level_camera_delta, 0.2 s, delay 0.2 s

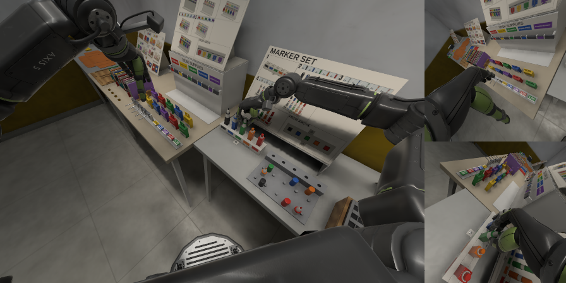R 144 415 474, 1 100 0, -81 0 59, 11, tips 14 33 124, 24 59 125, 5 60 125, -10 42 57, -22 42 51. L -212 224 420, 0 100 0, 21 0 -98, 96, tips 15 12 123, 21 -106 124, 4 -106 125, -13 -107 122, -28 -104 102. Base. Camera 524, 0 75 66, 100 0 0

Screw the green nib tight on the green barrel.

R499500499500573500489t503525490i497490496m500485493r500501499l500500500 L500500500 B500500500
